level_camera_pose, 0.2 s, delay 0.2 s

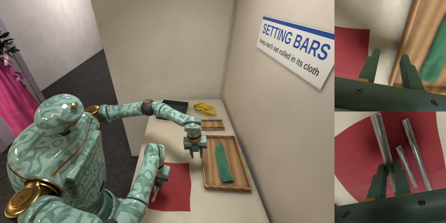R -80 712 440, -1 100 0, -96 -1 29, 14. L 118 698 585, 13 99 -1, 99 -13 -10, 35. Base. Camera 786, -3 57 82, 100 5 0
R480678360499600500404499529014 L530674396513599499599487490035 B500500500

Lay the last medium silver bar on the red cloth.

R482687371499600501401499510009 L530675396513599499599487490035
